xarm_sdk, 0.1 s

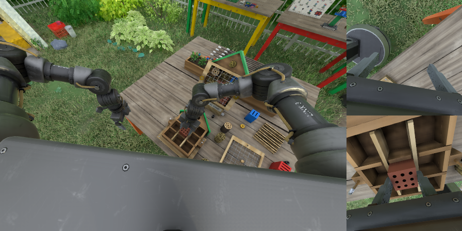R 387 -35 103, -18 12 -98, -55 -83 0, 54. L 391 325 160, 0 0 -100, 100 7 0, 110. Base. Camera 115 8 776, 48 6 -88, 12 -99 0
right.set_servo_cartesian([387.0, -35.4, 103.4, -179.9, 12.4, -33.5])
right.set_gripper_position(414)
left.set_servo_cartesian([390.7, 325.3, 159.9, -180.0, 0.3, 93.8])
left.set_gripper_position(850)
base.move(0.0, 0.0, 0.0)

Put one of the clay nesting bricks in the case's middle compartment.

right.set_servo_cartesian([386.9, -35.2, 88.3, -179.8, 12.3, -33.5])
right.set_gripper_position(337)
left.set_servo_cartesian([390.4, 325.1, 160.1, -180.0, 0.3, 93.8])
base.move(-0.1, 0.0, 0.0)
